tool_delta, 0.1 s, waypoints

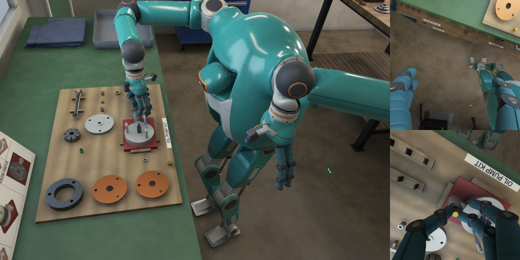R -155 738 852, 1 100 -2, 67 -2 -74, 15, tips 0 -11 145, 12 32 147, -12 11 146. L 214 557 483, -1 100 -1, -44 0 90, 126, tips 0 75 145, 12 -74 147, -12 -74 147. Base. Camera 822, 5 69 72, 100 -7 0

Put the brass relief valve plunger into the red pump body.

R503500503500500500487t500504499i500500500m500491496 L501500501500499500500
